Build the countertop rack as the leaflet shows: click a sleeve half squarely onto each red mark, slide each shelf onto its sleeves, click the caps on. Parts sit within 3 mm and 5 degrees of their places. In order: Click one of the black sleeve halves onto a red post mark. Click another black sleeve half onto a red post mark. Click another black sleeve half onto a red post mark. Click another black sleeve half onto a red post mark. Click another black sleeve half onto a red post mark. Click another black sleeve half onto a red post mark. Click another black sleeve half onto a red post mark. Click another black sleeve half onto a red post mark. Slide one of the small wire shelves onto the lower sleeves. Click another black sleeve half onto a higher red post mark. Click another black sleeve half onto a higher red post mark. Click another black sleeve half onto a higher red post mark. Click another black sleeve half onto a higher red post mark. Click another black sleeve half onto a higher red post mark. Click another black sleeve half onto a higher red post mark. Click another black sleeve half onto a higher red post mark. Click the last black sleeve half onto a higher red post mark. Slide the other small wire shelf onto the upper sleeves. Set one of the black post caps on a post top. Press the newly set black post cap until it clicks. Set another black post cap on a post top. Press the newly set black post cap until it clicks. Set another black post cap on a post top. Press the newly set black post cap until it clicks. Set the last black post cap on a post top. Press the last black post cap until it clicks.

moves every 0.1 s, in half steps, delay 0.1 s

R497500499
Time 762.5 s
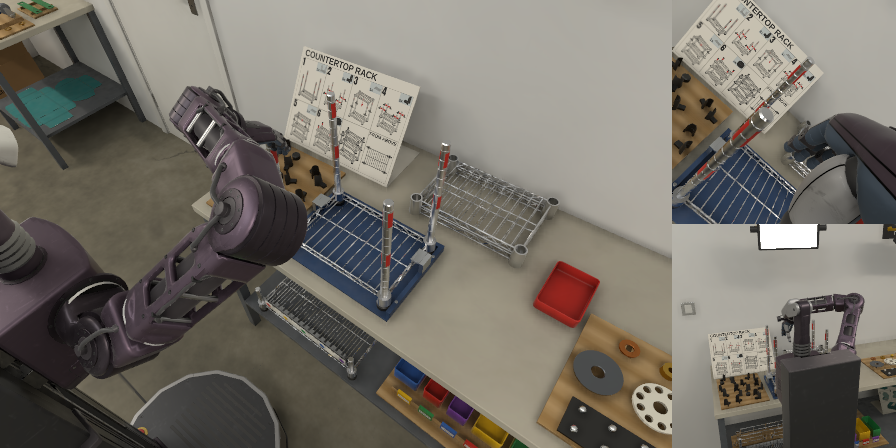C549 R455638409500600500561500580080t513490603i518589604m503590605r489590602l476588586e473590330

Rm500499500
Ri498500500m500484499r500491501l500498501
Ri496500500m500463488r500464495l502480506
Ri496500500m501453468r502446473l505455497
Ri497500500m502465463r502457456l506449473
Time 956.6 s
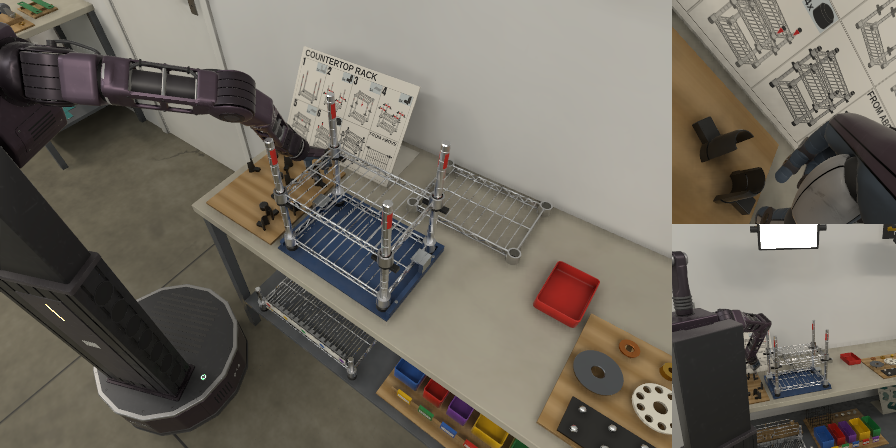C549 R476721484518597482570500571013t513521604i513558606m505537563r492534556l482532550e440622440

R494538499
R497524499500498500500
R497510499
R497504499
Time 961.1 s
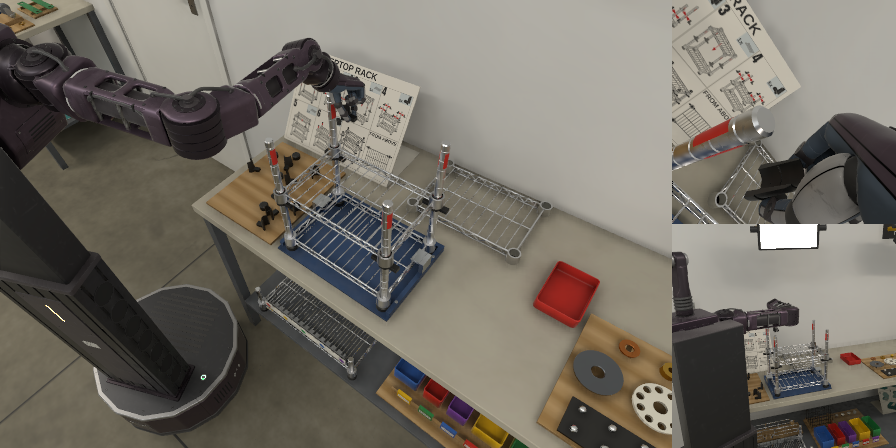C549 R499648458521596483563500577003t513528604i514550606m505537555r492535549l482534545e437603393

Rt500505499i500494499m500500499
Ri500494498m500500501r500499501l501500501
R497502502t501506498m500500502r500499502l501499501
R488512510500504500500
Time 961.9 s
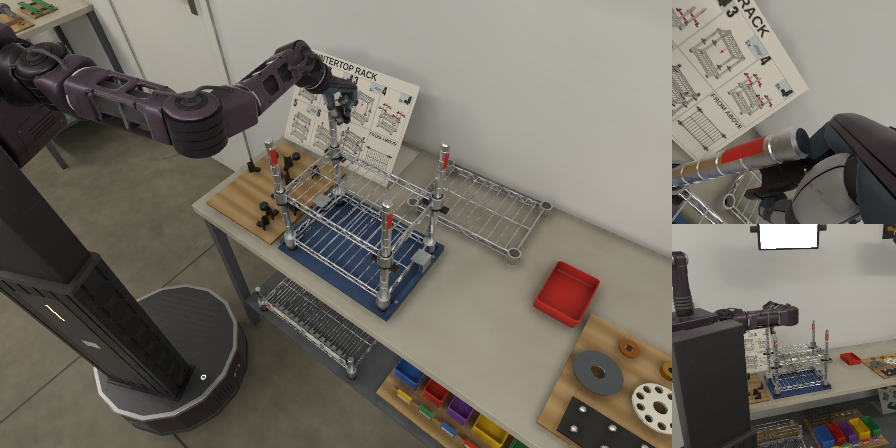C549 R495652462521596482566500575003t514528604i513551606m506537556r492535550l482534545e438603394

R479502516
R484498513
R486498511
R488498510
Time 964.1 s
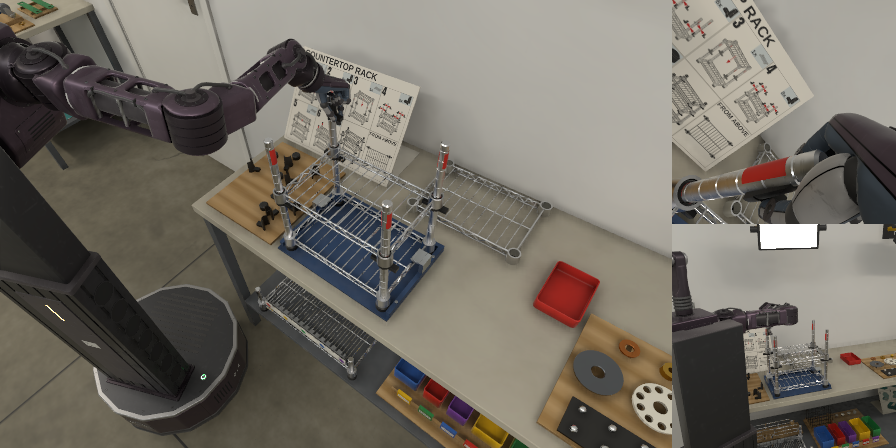C549 R492652464520596483566499575003t513527605i513549606m505537556r492535549l482534545e438602394

hold
Rm500500501r500499501
Rt497506498
R512498490t498503499i500497499
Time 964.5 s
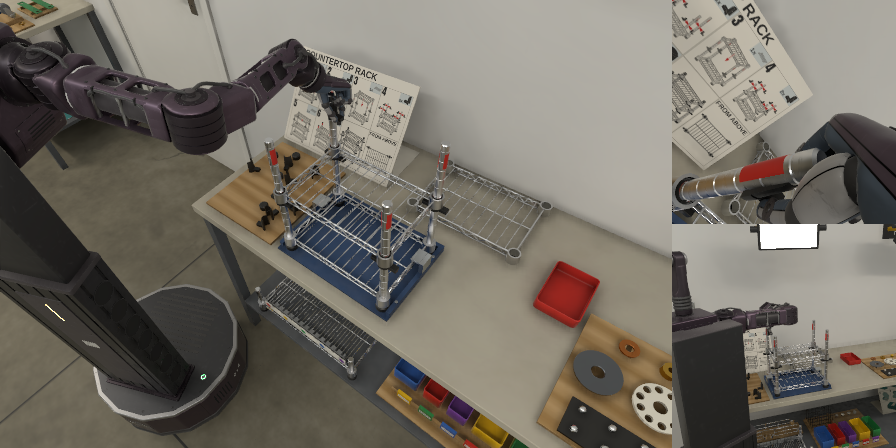C549 R493652464521596483566499575003t514527605i513549606m506537557r492535550l482534545e438602395

R530488476497500499500t500501500i500501500m500500499r500501499
R541476476495498496500t500498500i500502500m500500499
R543466489490498492500t500496500i500505500
R539456515482494488500t499493500i499509500m500500502r500500502l500500501
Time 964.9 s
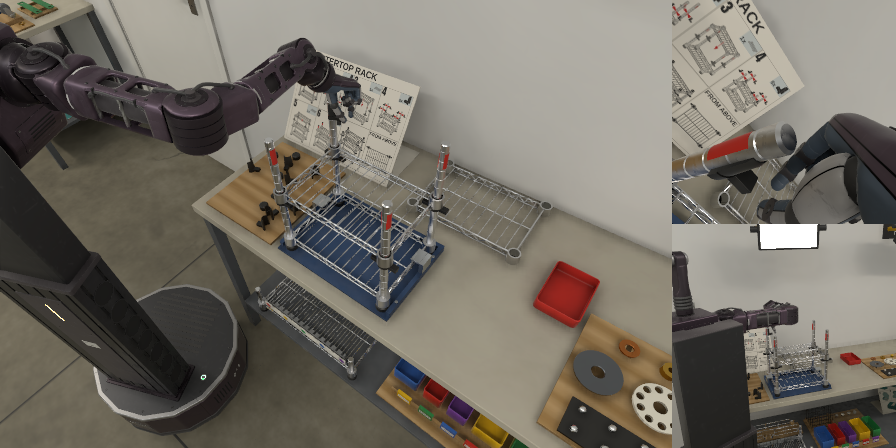C549 R500649460523595480566500575006t514525605i513551606m506537556r492536550l482534545e439601395

R538450540475490483500t499495500
R537450562470486479500t499498500i499504500r499500503
R533458576470482479500m500500502l500500501
R520470587471478478500l500500501
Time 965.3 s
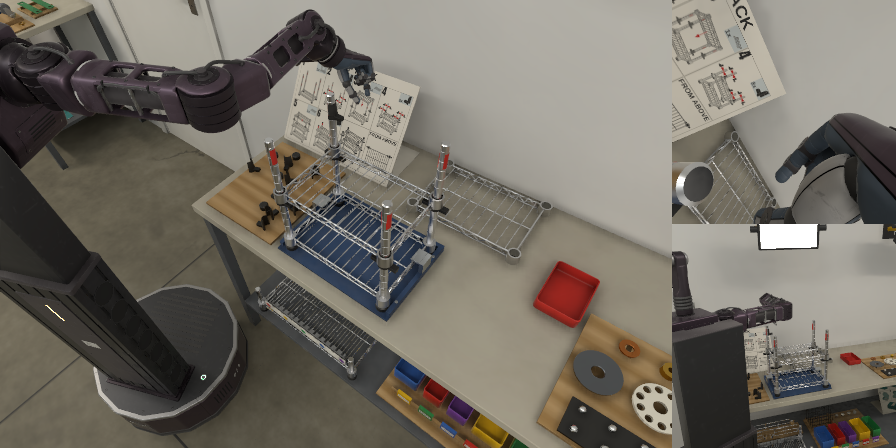C549 R508639470537586465559507580014t513520605i512558606m506537558r491535552l482534546e443598410

R507486596474476479500m499500502r500500502l500500501
R491506596480474480500m499500502l500500501
R474524596485472484500l500500501e502496565
R454542584491472487500m500500502r500499501l500500501
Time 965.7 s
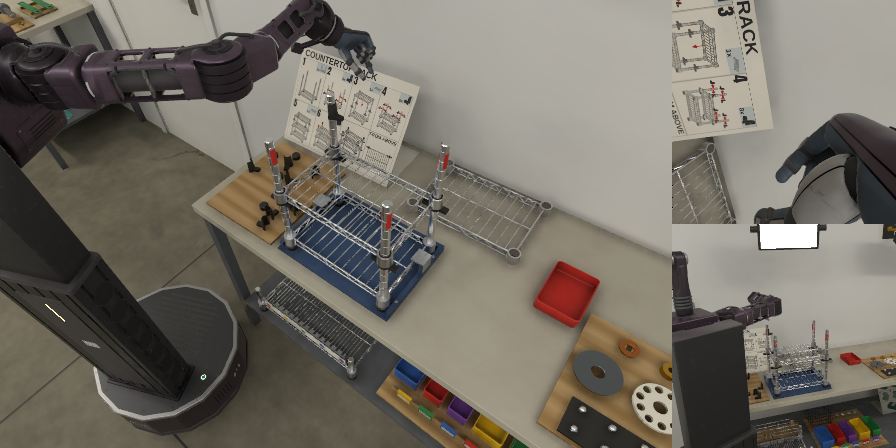C549 R509638487552576461547512587014t513520605i512558606m505537560r491535554l482534548e445597422

R439558571495474489500t500500499
R427572552499476491500
R419576536501480494500r500499501l500499501
R413578516505484497500
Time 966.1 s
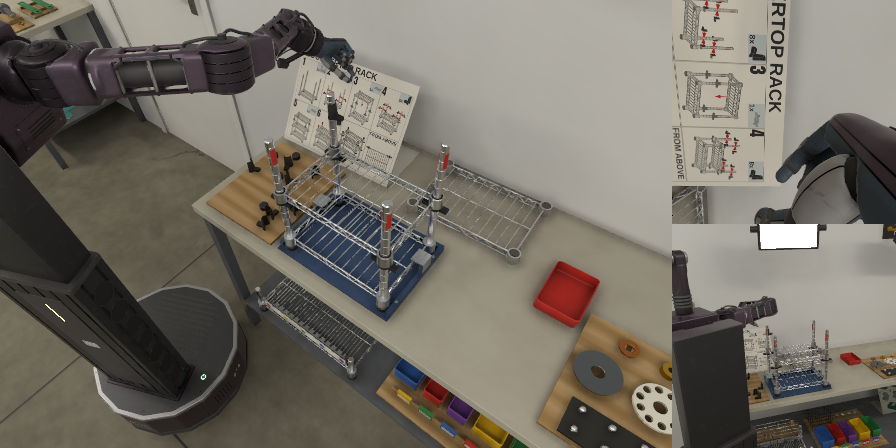C549 R497650500564570469532513594014t513521604i512558606m505536562r491534555l481534548e445598430

R410578501506488498500
R410576482508492497500l501500501
R412574467507496496500
R416568452506500494500l501500501
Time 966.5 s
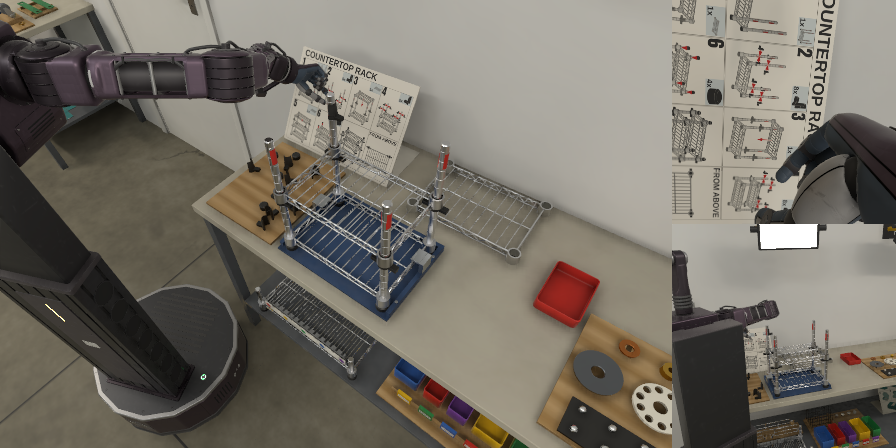C549 R480666500568570476525508596014t513521604i512558606m505536562r491534556l482533550e445602428

R424562437506506494500l500499500e500510486
R437548431505508492500
R453534438503508493500
R468522454501508494500
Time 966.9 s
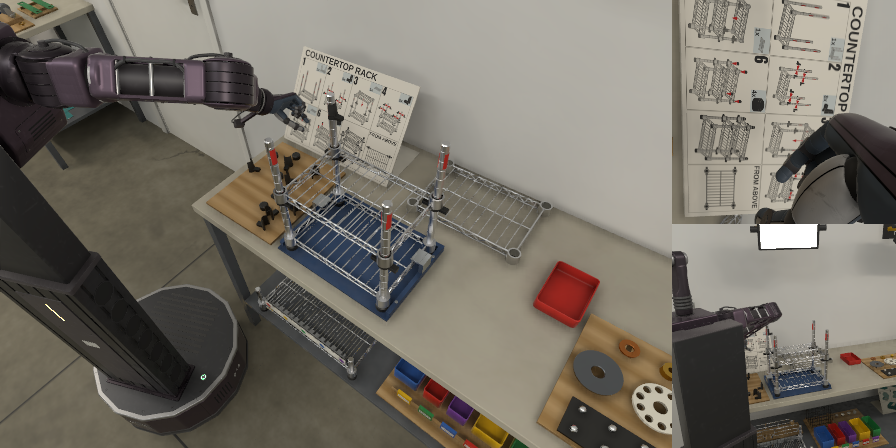C549 R466677488570567477529503596014t513520604i512558606m505536562r491534556l482533550e445605425

R485510476
hold
hold
hold
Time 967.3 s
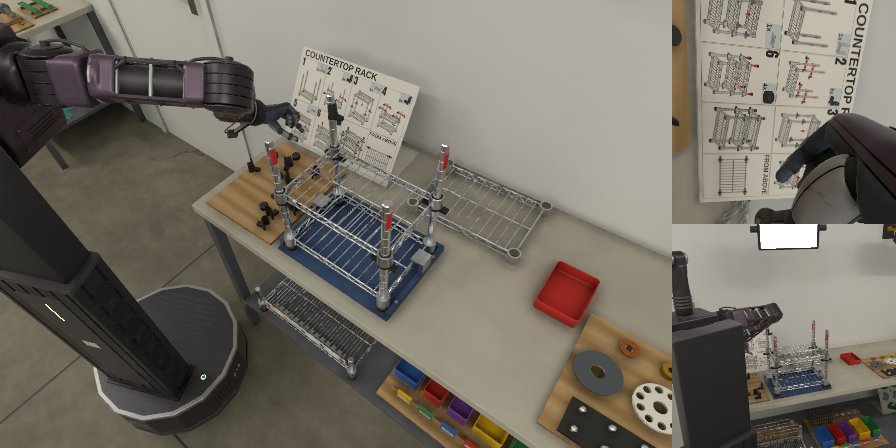C549 R464679483571566475531502595014t513520604i512558606m505536562r491534556l482533550e445606423

hold
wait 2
Re497510492
Re497514485
Re496518486
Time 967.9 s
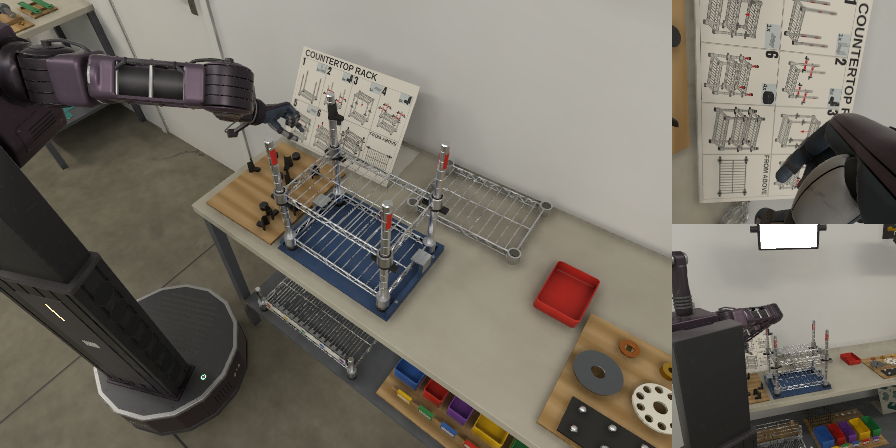C549 R464679483571566475531502595014t513520604i512558606m505536562r491534556l482533550e445606423

hold
Re497512488
Re496516483
hold
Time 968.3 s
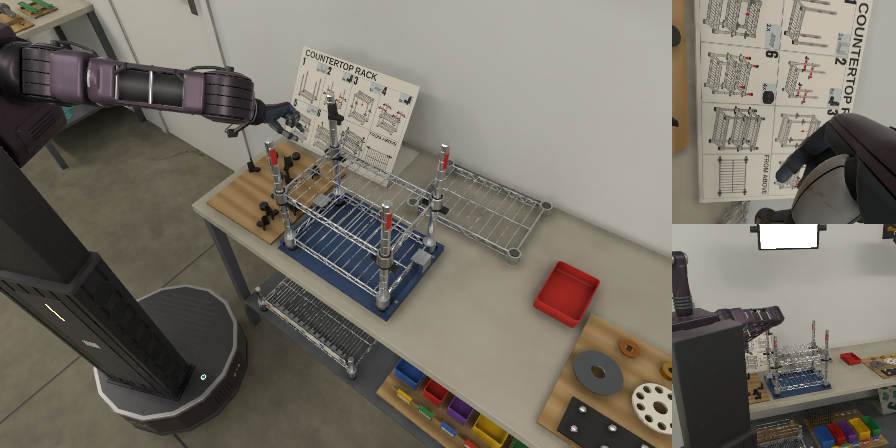C549 R464679483571566475531502595014t513520604i512558606m505536562r491534556l482533550e444609421

Re497512488
Re495516489
Re494520487
Re494520487
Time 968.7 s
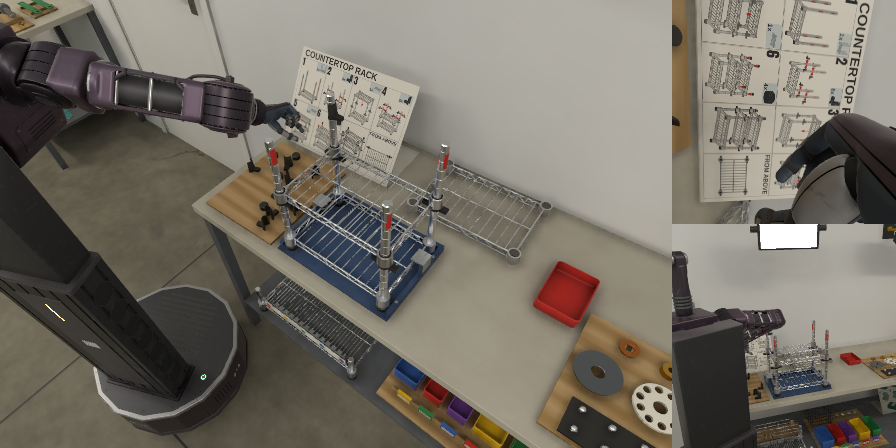C549 R464679483571566475531502595014t513520604i512558606m505536562r491534556l482533550e443612418

Re493522485
Re491526482
Re488530482
R497500502e486536478
